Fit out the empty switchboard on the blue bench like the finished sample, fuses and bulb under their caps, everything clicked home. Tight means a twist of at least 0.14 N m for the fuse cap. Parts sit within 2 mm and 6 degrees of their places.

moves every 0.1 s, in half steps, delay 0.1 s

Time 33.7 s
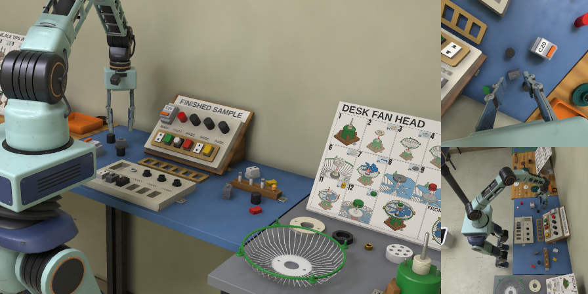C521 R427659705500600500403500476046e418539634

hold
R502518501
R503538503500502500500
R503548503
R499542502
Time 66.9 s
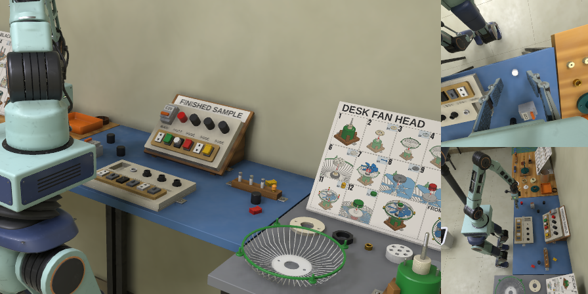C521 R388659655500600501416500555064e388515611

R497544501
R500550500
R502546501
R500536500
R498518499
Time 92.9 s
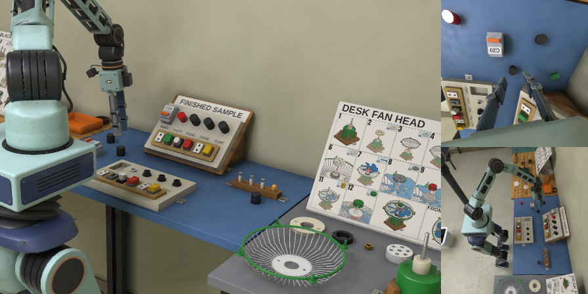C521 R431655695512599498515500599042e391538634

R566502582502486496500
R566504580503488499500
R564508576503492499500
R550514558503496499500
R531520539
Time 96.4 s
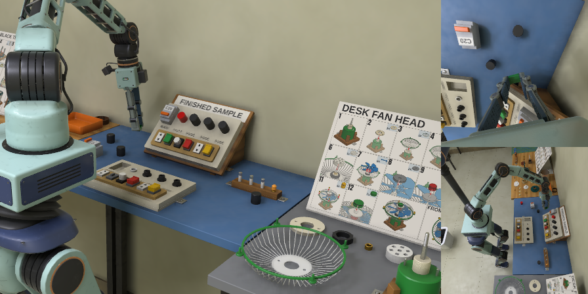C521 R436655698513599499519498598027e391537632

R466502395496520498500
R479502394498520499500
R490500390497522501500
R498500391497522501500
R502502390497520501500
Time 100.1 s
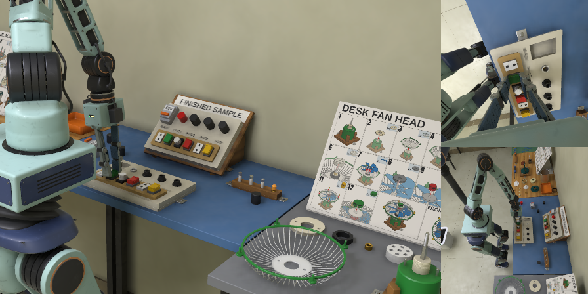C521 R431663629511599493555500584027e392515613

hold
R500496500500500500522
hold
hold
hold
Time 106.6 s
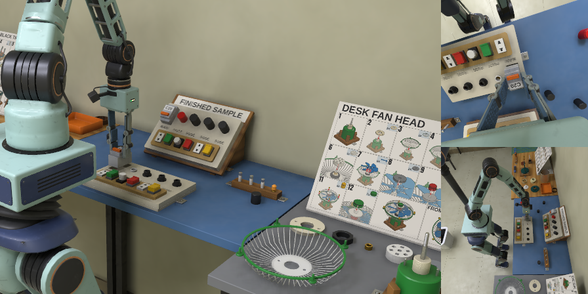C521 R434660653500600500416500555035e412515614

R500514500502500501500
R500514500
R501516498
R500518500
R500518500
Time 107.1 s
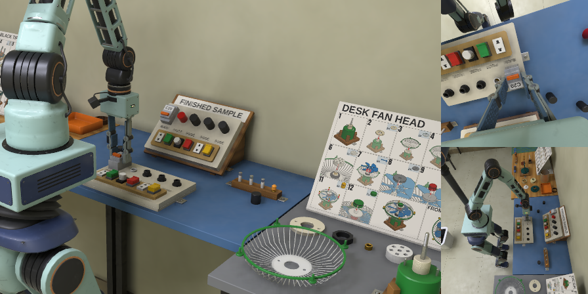C521 R434664653500600501416500555035e413518617

R500516500
R500518500
R500520500
R500520500
hold
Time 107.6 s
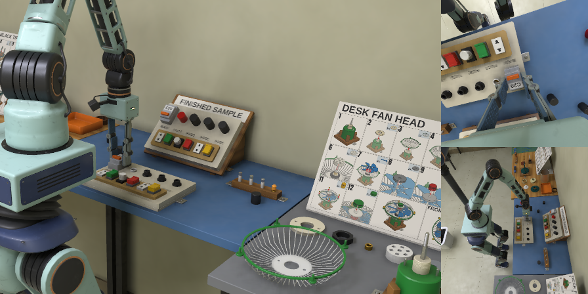C521 R434665653500600501416500555035e414518617

hold
R500506500
R500496500
R500494500
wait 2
R500494500500500500510
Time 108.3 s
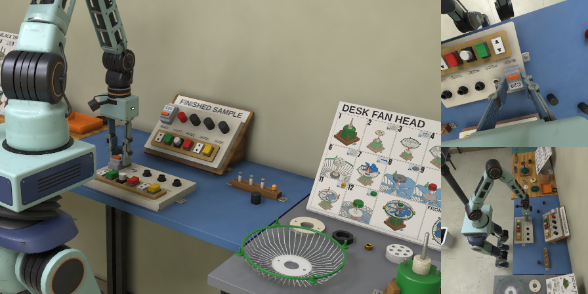C521 R434665653500600501416500555035e414518617

R500494500500500500509
hold
hold
R500490500
R500472500
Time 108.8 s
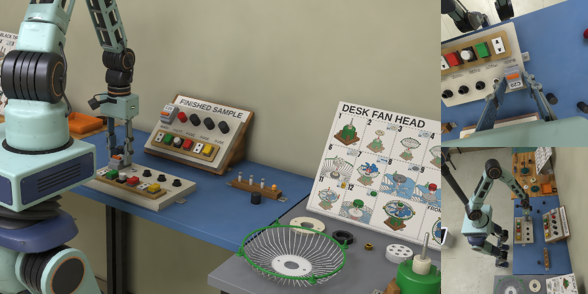C521 R434663653500600501416500555044e413517616

R510452498
R527438492500504500500
R554440486498512499500
R583462478497522501500
R601482475499532502500
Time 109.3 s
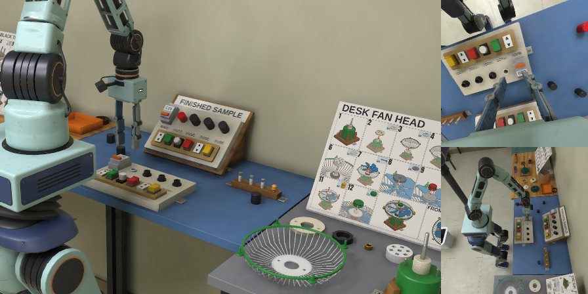C521 R445650650500600501422500562044e415510607

R607494473500538500500
R603498471500540500500
R605500472500540500500
R605502472498540499500
R607500473499540497500e539524516
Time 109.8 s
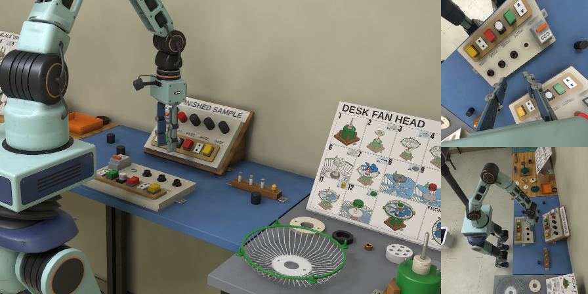C521 R474649643499600500449499586044e427514608

R604500474501540498500
R605500472501540498500
R606500470501542498500
R604500474501540498500
R604500474500540500500
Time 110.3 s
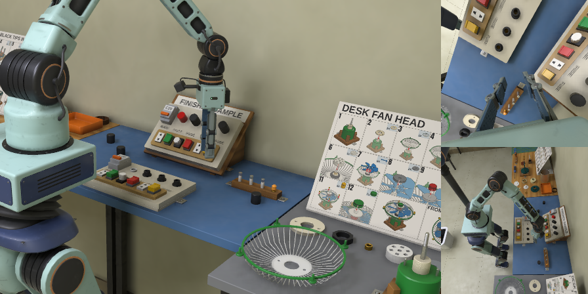C521 R502648636500600501485499599044e441522611

R607502473500540500500
R605502472501540498500
R605502472501540498500
R602512473499536497500
R600526474499530497500
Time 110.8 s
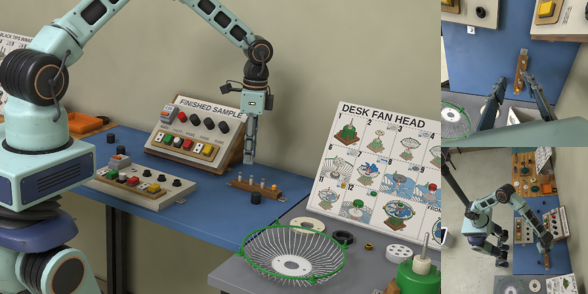C521 R531649628499600500522500598044e457536611

R578538480501520498500
R547546487
R519540495
R506518500501500498500
hold
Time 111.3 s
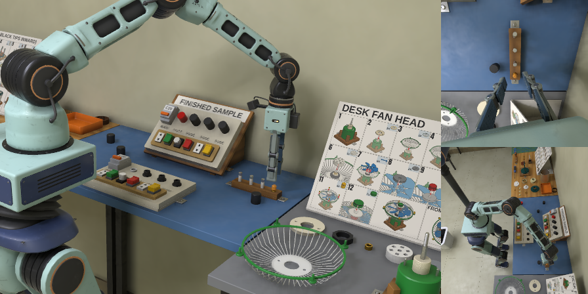C521 R542658625499600500531500595044e467547610

R500500500
hold
hold
R502516501500500500483
R503532499
R503540499
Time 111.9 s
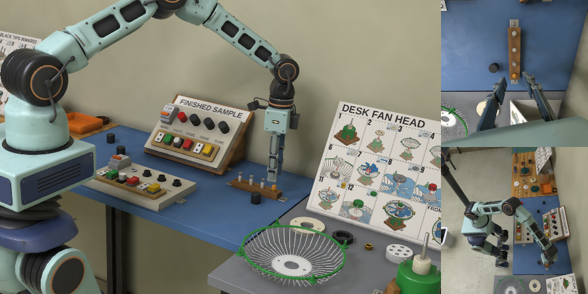C521 R543661625500600501531500595038e468549611

R502534501
R499522502501500498500
hold
hold
hold
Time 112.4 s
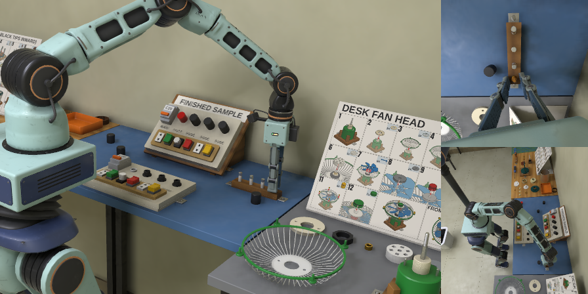C521 R543667625500600501531499595027e469552611

R501500498500500500473
Re498504506
R500500500
hold
hold
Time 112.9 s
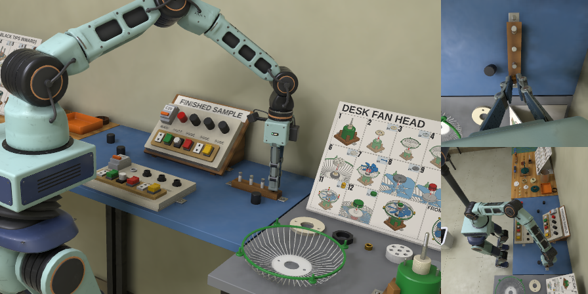C521 R543667625500600501531499595012e469552612

hold
R500498500
R500482500
R496462500
R476442505
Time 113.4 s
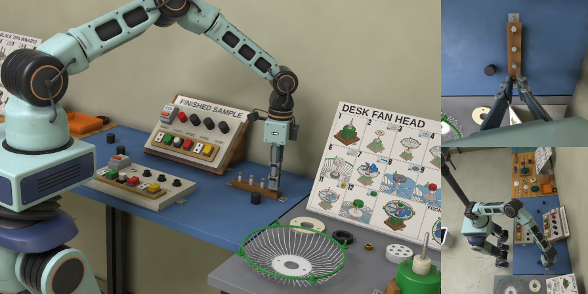C521 R543664625500600501531499595012e468549611

R452438510
R426450517
R407470520
R398486522
R398494522
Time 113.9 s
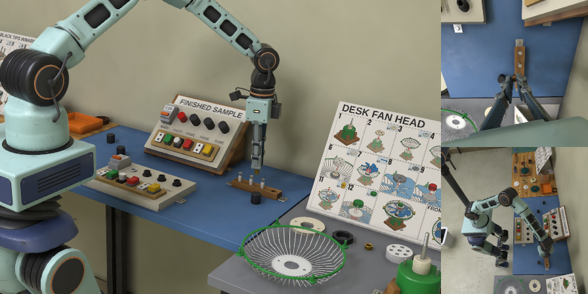C521 R525652629501600501531498595011e451532613

R398500522
R396500522
R398500522
R398500522
R398500522e435474505
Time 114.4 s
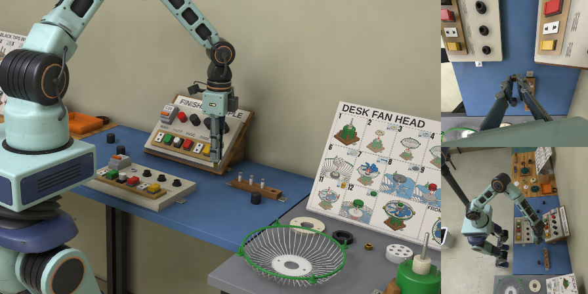C521 R497652635501600501531499595011e434522614

R395500523
R395500523
R396502522
R398502522
R398504522
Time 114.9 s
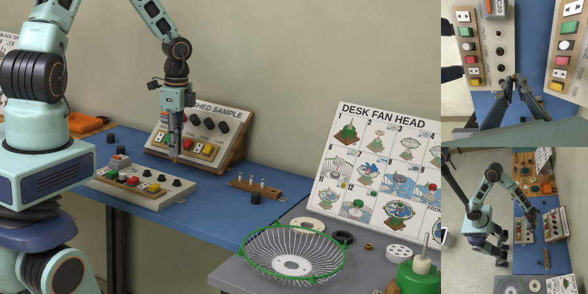C521 R468652641500600501531499595011e417515613

R399510523
R405520521
R432530513
R460536507
R485524505
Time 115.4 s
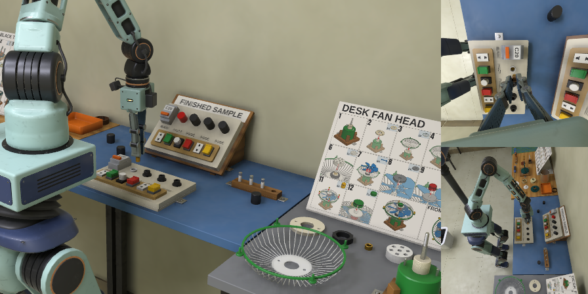C521 R445658646500600500531500595011e407516615

hold
R500500500
hold
hold
R500504500
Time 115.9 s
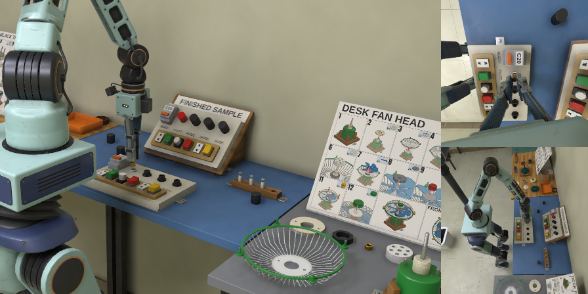C521 R444660646500600501531499595011e408516616

R500510500
R502516501
R502518501
R500518500
R500518500
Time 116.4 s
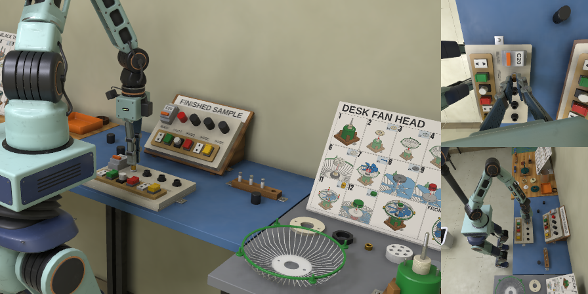C521 R444663647500600501531499595011e409519618

R500516500
R500512500
hold
hold
R500504500500500500528
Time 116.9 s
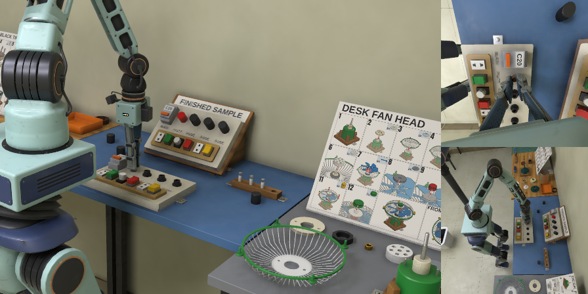C521 R444666647500600501531499595011e410520620

hold
hold
hold
hold
hold
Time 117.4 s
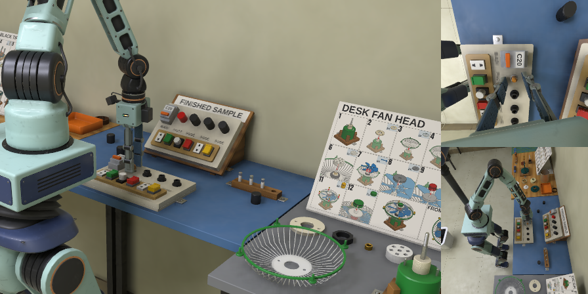C521 R444666647500600501531499595040e411520620

R500490500
R500472500
R488450504
R469430511
R444432520
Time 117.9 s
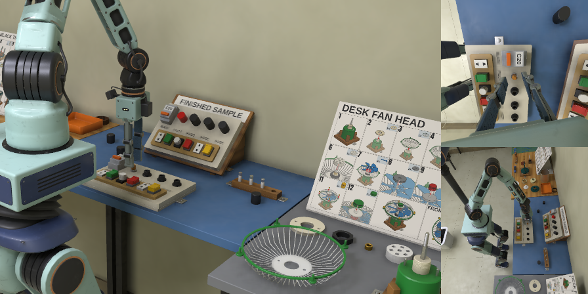C521 R443658647499600501531499595040e405514613

R420454532
R404476538
R397490539
R396496541
R396500541
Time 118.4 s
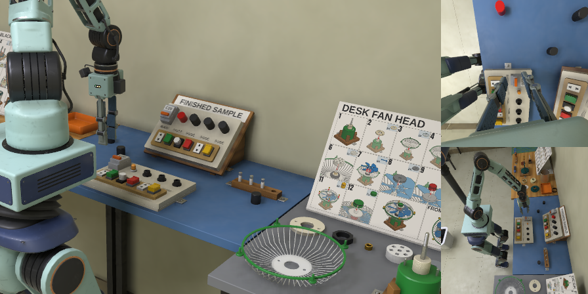C521 R419649656500600501531499595040e389512608

R396502541
R395504539
R397510539
R404524538e444534514
R420538530
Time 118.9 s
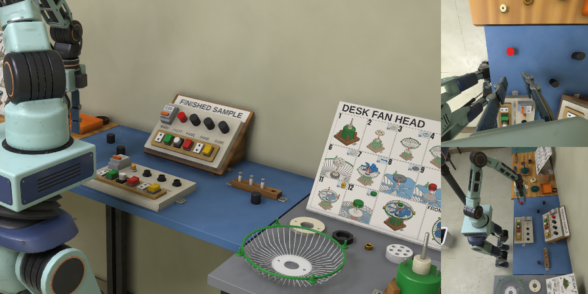C521 R391650667500600500531500595040e373518609

R451548519
R479538509
R495518502
hold
R502500501
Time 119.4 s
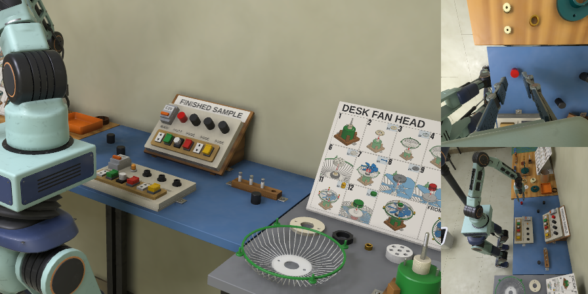C521 R381659670499600500531500595040e369524613

hold
R502506501
R499518502
R499534502
R497544501
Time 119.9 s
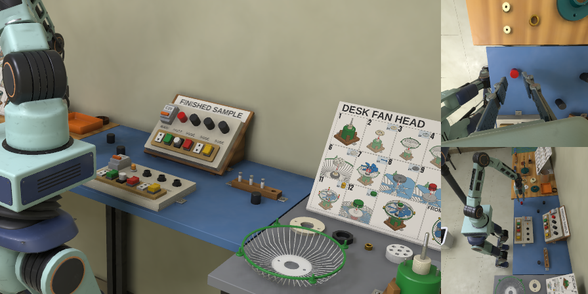C521 R382662671499600500531500595040e369526616

R499544502
R500536500
R500524500
R500510500
hold
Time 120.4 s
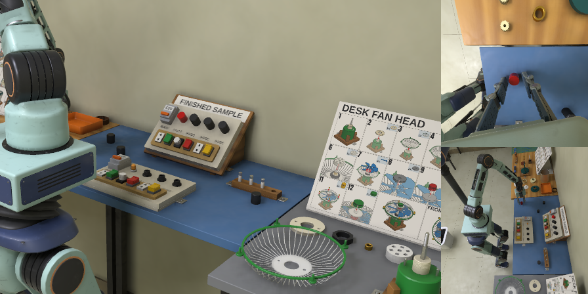C521 R381671671499600500531500595040e369531620

hold
hold
R500500500500500500460
hold
hold
hold
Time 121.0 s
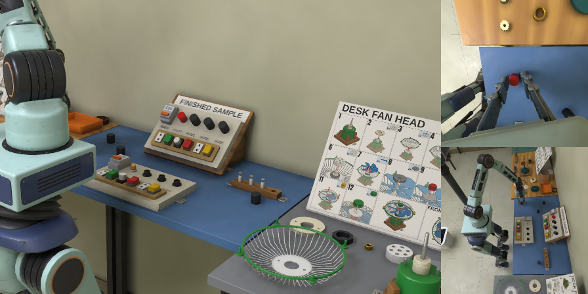C521 R381671671499600501531500595025e369531620

hold
hold
R500488500
R501466498
R514442493
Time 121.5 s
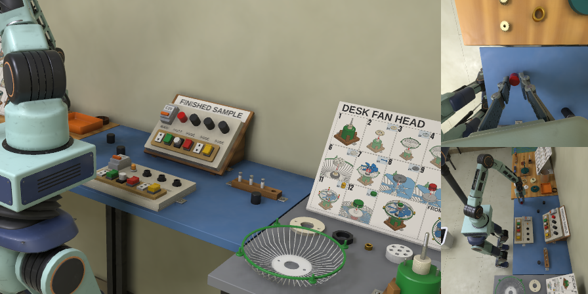C521 R381668671499600501531500595024e369529618

R534422486
R557426478
R578446470
R593470465
R600488462
